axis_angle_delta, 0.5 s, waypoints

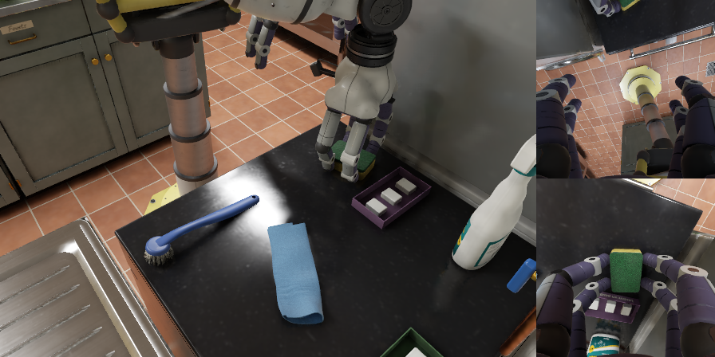R 657 225 878, 0 1 -100, -53 85 1, 63, tips 29 -43 235, 29 46 235, -29 46 235, -29 -45 235. L 412 220 1027, 0 0 -100, 0 -100 0, 202, tips 29 117 235, 29 -117 234, -29 -117 234, -29 117 234. Camera 1205 -209 1467, -66 28 -70, 39 92 0

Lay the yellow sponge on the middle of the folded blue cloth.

right position: 0.0 0.0 0.0; gripper: 3.5; thumb: 0.0 1.0 -0.2; index: 0.0 -1.1 -0.2; middle: 0.0 -1.1 -0.2; ring: 0.0 1.1 -0.2
left position: 0.0 0.0 0.0
